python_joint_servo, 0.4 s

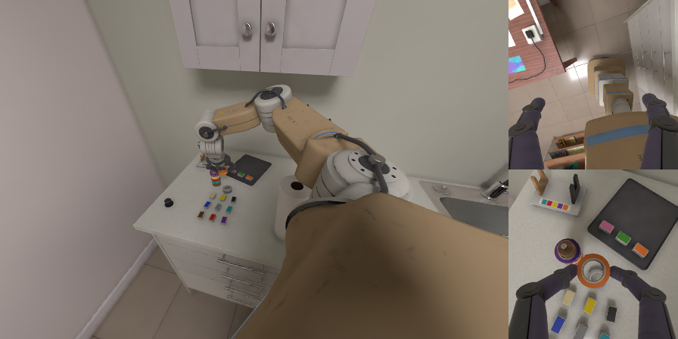R joints 97 51 -116 79 -68 -24 -94, 482 -547 118, 28 -44 -85, -85 -53 0, 39, tips 0 -28 146, 0 28 146. L joints 158 13 -115 95 -83 64 -110, 304 166 456, 0 0 -100, 0 -100 0, 126, tips 0 75 146, 0 -74 147. Torso joints 639. Base. Head -61 38. Camera 58 -77 611, 38 -68 -62, -87 -49 0
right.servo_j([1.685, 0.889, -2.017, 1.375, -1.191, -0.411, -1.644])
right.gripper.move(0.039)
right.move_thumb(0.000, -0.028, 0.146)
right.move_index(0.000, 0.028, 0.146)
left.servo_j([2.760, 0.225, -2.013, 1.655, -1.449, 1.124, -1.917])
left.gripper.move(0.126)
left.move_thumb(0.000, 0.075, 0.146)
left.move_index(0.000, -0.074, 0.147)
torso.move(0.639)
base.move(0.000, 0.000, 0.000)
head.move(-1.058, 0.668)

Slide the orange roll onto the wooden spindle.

right.servo_j([1.657, 0.752, -2.026, 1.059, -1.079, -0.290, -1.881])
right.gripper.move(0.024)
right.move_thumb(0.000, -0.019, 0.144)
right.move_index(0.000, 0.015, 0.143)
left.servo_j([2.761, 0.226, -2.012, 1.657, -1.450, 1.125, -1.916])
head.move(-1.056, 0.668)
